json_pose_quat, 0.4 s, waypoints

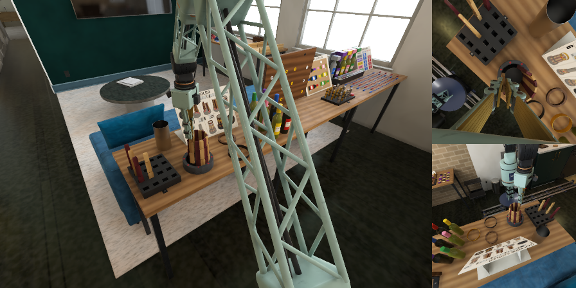R 830 -245 233, 0 0 -100, 61 -79 0, 8. Base. Camera 51 159 810, 65 -47 -59, -59 -81 0
{"arm": {"position": [0.830, -0.245, 0.233], "rotation": [0.000, 0.946, 0.323, 0.000], "gripper": 0.008}, "base": [0.000, 0.000, 0.000]}

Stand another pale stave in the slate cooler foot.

{"arm": {"position": [0.826, -0.248, 0.227], "rotation": [0.001, 0.946, 0.323, -0.001], "gripper": 0.000}}
